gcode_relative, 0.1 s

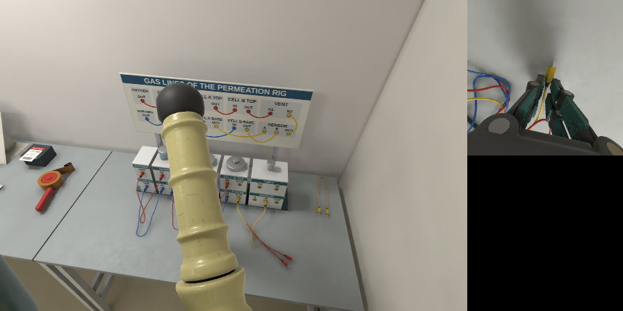R 607 -231 901, 6 3 -100, -39 92 1, 13. Camera -8 -194 1945, 69 -25 -68, -32 -95 3

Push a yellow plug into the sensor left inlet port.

G91 G1 X-2.0 Y-4.5 Z14.3 A-0.1 B0.2 C2.2 S0.0
